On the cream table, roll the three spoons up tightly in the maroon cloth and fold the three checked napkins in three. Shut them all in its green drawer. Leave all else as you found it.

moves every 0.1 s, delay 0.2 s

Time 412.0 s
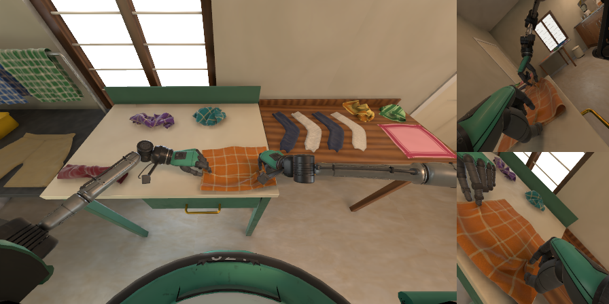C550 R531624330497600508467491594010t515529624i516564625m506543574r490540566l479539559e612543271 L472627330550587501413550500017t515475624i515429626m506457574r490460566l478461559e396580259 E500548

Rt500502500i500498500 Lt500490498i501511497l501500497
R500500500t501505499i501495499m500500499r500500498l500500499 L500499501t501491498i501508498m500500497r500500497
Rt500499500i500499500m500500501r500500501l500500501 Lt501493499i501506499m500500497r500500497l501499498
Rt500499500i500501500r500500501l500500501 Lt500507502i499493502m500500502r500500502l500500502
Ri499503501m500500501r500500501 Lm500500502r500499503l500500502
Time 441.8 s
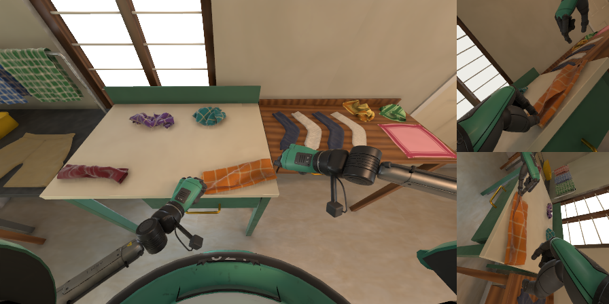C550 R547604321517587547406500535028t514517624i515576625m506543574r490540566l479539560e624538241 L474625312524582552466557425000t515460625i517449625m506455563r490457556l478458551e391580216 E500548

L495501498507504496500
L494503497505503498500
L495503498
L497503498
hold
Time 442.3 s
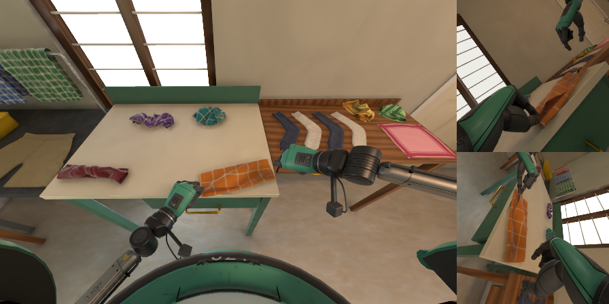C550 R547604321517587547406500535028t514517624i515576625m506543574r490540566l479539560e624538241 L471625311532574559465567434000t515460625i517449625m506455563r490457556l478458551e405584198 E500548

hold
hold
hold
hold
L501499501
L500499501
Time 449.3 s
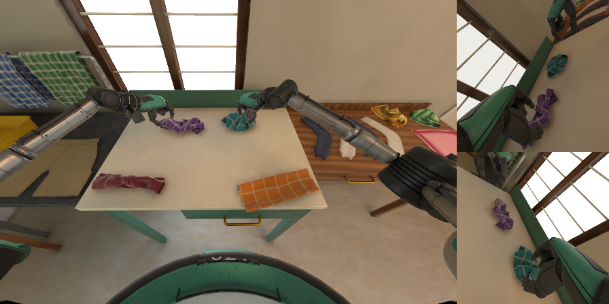C550 R515594376498597525437479575025t515519624i515574625m506543574r490540566l479539560e592560285 L435595372503597524437521425025t514481624i515426626m506456575r490460566l479461559e386557266 E500548

B508504500
B517507500
B526512500
B531515500
B532517500
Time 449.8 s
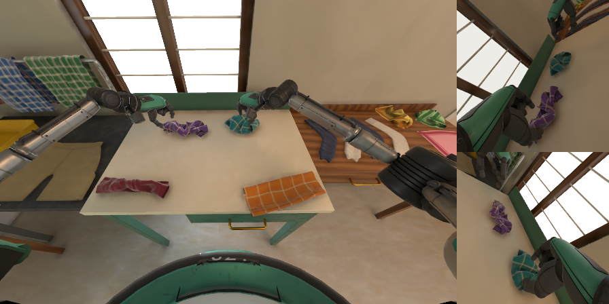C550 R514594377497597526437478575025t515519624i515574625m506543574r490540566l479539560e587560286 L434593372502597525437521425025t514481624i515426626m506456575r490460566l479461559e382557267 E500548

L498501501500500500500 B528515500
L502497497 B520510500
B510504500
hold
hold
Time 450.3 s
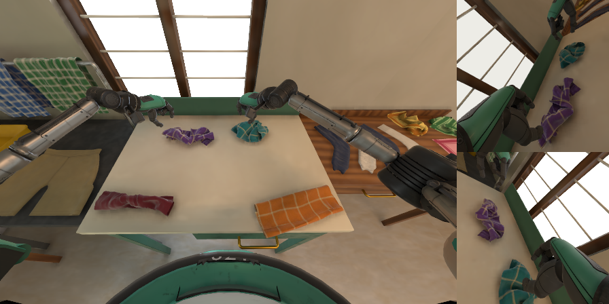C551 R515595376497597524437479575025t515519624i515574625m506543574r490540566l479539560e590560284 L434595371503597524437521425025t514481624i515426626m506456575r490460566l479461559e384557265 E500548

hold
hold
hold
hold
hold
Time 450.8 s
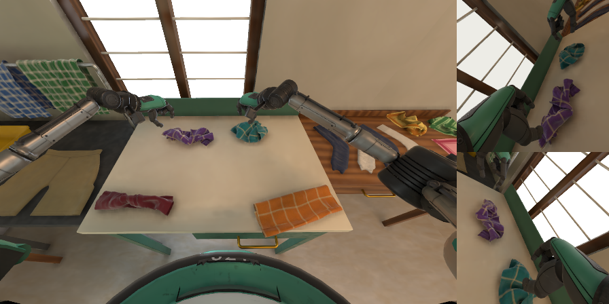C550 R514594376497597525437479575025t515519624i515574625m506543574r490540566l479539560e589560286 L434595372503597525437521425025t514481624i515426626m506456575r490460566l479461559e383557266 E500548

hold
R503502502500498496500t500501500i500499500 L507501501499499499500t501500500i500501500
R505505505499496492500t501505499i501494499m500500499r500500499l500500499 L514504503499497497500
R508508507499494489500t500501500i500499500m500501500r500501500l500500501 L521506505498496496500t501499500
R509508508499494487500t500503500i500497500m500500499r500500499l500500499 L523507506497496496500t500498500i500502500
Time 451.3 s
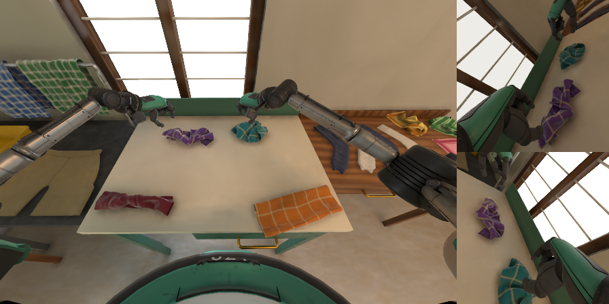C550 R515595377500597525435481574024t515519624i515574625m506543574r490540566l479539559e589560286 L436595372503597524438521425025t515481624i515426626m506456575r490460566l479461559e384558267 E500548

R510509508499493485500t500500501i499502501m500500501r500500501l500500501 L526507506497495495500t500496500i500505499m500500499
R510510509499492485500t500503500i500496500m500499500r500500499l500500499 L528507506497494495500t500499500i500502500
R511511510499491484500t500500501i500501500m500500501r500500501l500500501 L530508507497494495500t500498500i500503500
R512512510499491483500t500501500i500498500 L531508508497494495500t500494499i500506499m500500498r500499498l500499499
R513512510499491482500i500501500 L532509507497494494500t500499500i500501500m500500501r500500501l500500501
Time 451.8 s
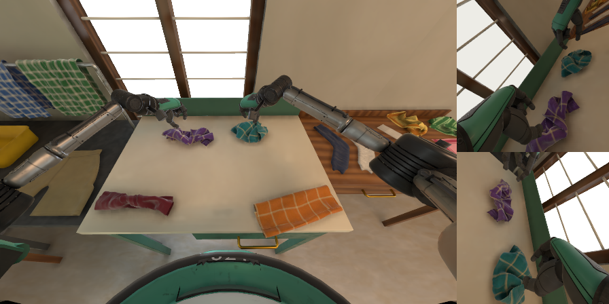C550 R521600381520595524424500565019t515523624i515571626m506543574r490540565l478539559e584556290 L449599375509598520447522418020t515478624i515429625m507456574r490460566l479461559e390562272 E500548

R513512510499491482500t500502500i500499500l501500500 L532508507497494494500t500496499i500505499m499500500r500500499l500500499
R512511510500492483500t500501500 L530508507497494494500t500501501i500498501m500500502r500500501l500500501
R511511509500492483500 L529507507498495495500m500500501
R511511508499493485500 L527508506498495495500t500501501
R510510507499493486500t500501500i500499500 L525507505498495495500t500499500i499500500
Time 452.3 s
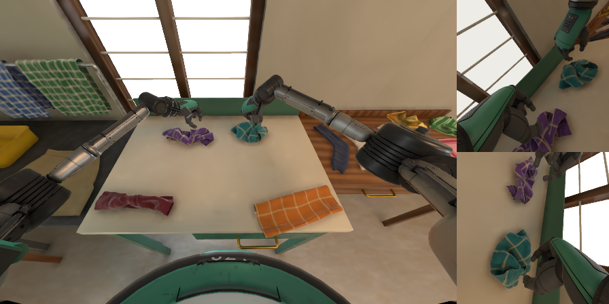C550 R528606387544586527419525553018t515524624i515571626m506543574r490540566l479539560e577553295 L465603379518597515458521412015t515475624i515432625m506456574r490460565l478461559e400567278 E500548

R509508507499494488500 L521506504498496496500t500499500i500501500
R507507506500495490500 L518505504498497497500
R504504503500497494500 L511502502499498498500
hold
hold
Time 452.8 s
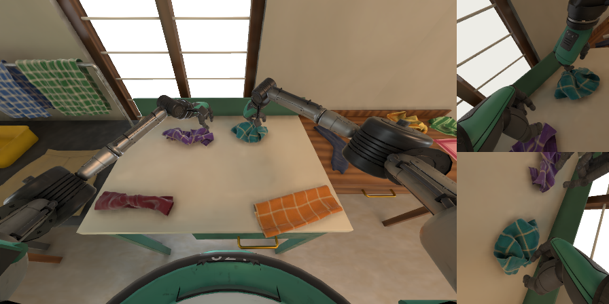C550 R533610390557576531421542544017t515524624i515570626m506543574r490540566l479539560e570552298 L475606381523596513465521409016t515475625i515431626m506456574r490460566l478461560e409571282 E500548

hold
hold
R504498497499503503500 L507502505500498500500
R508496494498506505500 L516505509499495499500
R512494492497508508500 L523506512498493498500
R513493491497509509500 L524506513498493498500
